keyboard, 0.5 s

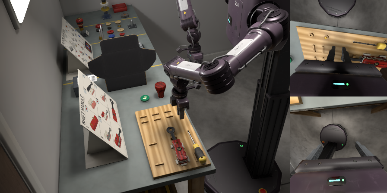R 193 918 1354, 2 98 -17, -25 17 95, 110. L 75 920 1004, 0 100 1, 25 1 -97, 22. Base. Camera 1851, -6 62 78, 99 10 0

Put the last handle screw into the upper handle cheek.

R> w1 L> d9 f16 w51 q36
